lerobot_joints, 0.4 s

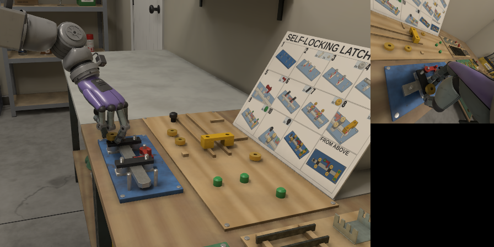R joints -79 74 66 -38 -64 81, 258 551 47, 0 -2 -100, 98 20 0, 29, tips 15 26 122, 24 70 123, 7 70 122, -9 32 78, -18 32 70. Torso joints 705. Base. Camera 920 86 376, -64 68 -35, 72 69 3
{"j1.pos": -78.7, "j2.pos": 74.1, "j3.pos": 65.7, "j4.pos": -38.0, "j5.pos": -64.3, "j6.pos": 81.0, "grip.pos": 32, "thumb_x.pos": 14.9, "thumb_y.pos": 25.5, "thumb_z.pos": 121.8, "index_x.pos": 23.7, "index_y.pos": 69.8, "index_z.pos": 123.4, "middle_x.pos": 6.8, "middle_y.pos": 70.0, "middle_z.pos": 122.4, "ring_x.pos": -8.6, "ring_y.pos": 31.6, "ring_z.pos": 78.1, "little_x.pos": -18.1, "little_y.pos": 32.5, "little_z.pos": 70.0, "t1.pos": 704.7, "forward.pos": 0.0, "left.pos": 0.0, "turn_left.pos": 0.0}

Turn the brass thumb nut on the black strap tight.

{"j1.pos": -69.6, "j2.pos": 72.5, "j3.pos": 17.8, "j4.pos": -9.1, "j5.pos": -36.6, "j6.pos": 14.8, "grip.pos": 32, "thumb_x.pos": 14.8, "thumb_y.pos": 25.4, "thumb_z.pos": 121.8, "index_x.pos": 23.7, "index_y.pos": 69.3, "index_z.pos": 122.9, "middle_x.pos": 6.8, "middle_y.pos": 70.0, "middle_z.pos": 122.4, "ring_x.pos": -8.8, "ring_y.pos": 31.3, "ring_z.pos": 77.4, "little_x.pos": -17.6, "little_y.pos": 32.6, "little_z.pos": 70.2, "t1.pos": 704.7, "forward.pos": 0.0, "left.pos": 0.0, "turn_left.pos": 0.0}
